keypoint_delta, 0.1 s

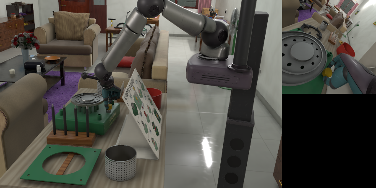R -142 559 1342, 0 100 1, 22 0 98, 16, tips 15 25 124, 16 68 125, 6 45 65, -10 43 57, -22 42 52. Base. Camera 666, 1 35 94, 100 -3 0

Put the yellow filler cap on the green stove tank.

R500504499501500518494499488t501506499i501494499m500500500r500500499l500500500 B500500500
